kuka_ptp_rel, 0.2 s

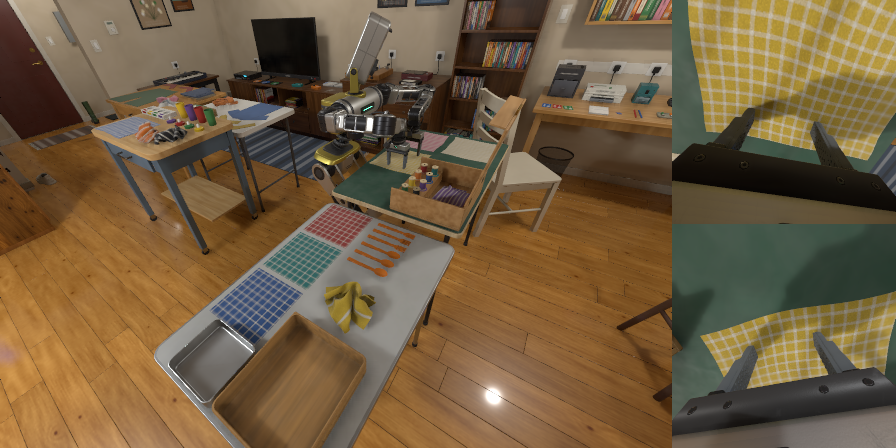R joints 97 6 -109 117 -92 71 18, 274 30 15, 1 0 -100, -100 -3 -1, 78. L joints 75 63 -91 142 74 -87 -9, 268 200 13, 0 0 -100, -100 -3 0, 78. Torso joints 292. Base. Camera 899 -1179 728, -52 57 -63, 78 63 -7

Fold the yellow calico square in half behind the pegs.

R: PTP_REL {A1 -0.17, A2 -0.03, A3 -0.19, A4 -0.08, A5 -0.22, A6 -0.12, A7 0.01}
